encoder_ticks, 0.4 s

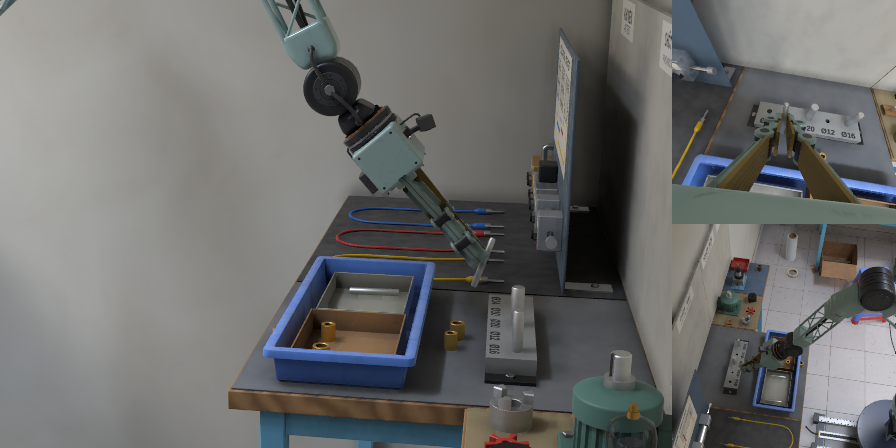R joints -2 43 110 0 -14 1, 985 30 128, 66 2 -75, 2 -100 -1, 8. Torso joints 162. Camera 974 -1686 609, -11 96 -25, 99 12 1
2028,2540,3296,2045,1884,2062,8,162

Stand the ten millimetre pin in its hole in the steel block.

2035,2609,3326,2056,1591,2042,0,162
